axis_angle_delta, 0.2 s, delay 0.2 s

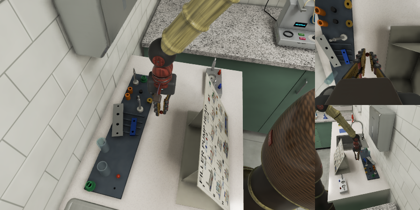R 627 39 119, 0 1 -100, -98 -18 -1, 13. Base. Camera 480 479 779, 21 -56 -81, -94 -33 -1

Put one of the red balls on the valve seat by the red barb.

position: -2.7 -10.6 1.6; rotation: -0.89 0.44 -0.05 0.5; gripper: 1.0
